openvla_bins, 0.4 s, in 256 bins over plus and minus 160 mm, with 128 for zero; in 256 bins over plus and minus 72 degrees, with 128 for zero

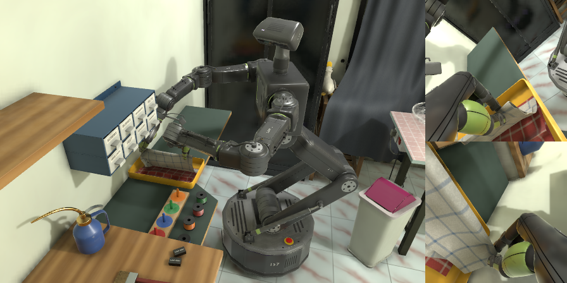R -296 31 1360, -44 66 61, -26 55 -79, 0, tips 13 39 125, 17 52 126, 6 45 63, -10 43 56, -22 42 51. L -109 56 1307, -9 74 66, -27 62 -73, 0, tips 15 -38 125, 16 -53 126, 6 -45 63, -10 -43 56, -22 -42 51. Base. Camera 1574, 0 -85 -53

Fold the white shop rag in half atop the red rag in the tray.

136 80 138 128 128 128 0 128 128 128 128 128 128 128 128 128 128 128 128 128 128 128 139 84 144 128 128 128 0 128 128 128 128 128 128 128 128 128 128 128 128 128 128 128 128 128 128
